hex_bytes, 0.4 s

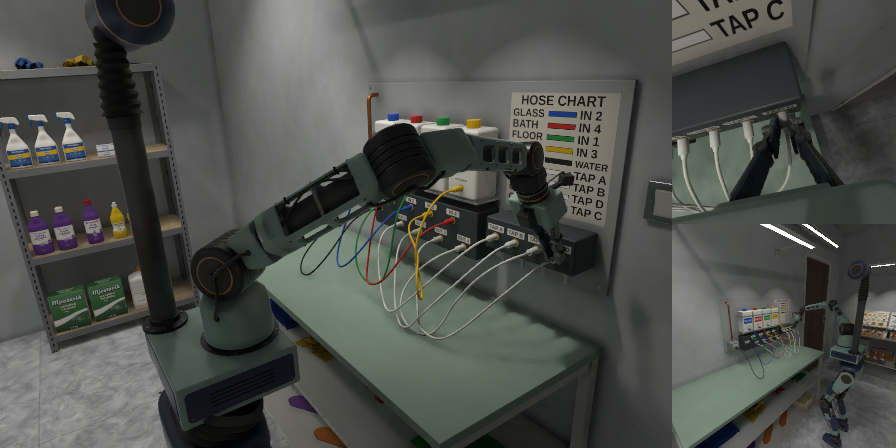R 480 439 1000, 42 87 26, 51 0 -86, 14. Base. Camera 700, -2 32 95, 100 6 0

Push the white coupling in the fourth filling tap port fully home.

7F27F17CD8098017FBC947FC8007FE
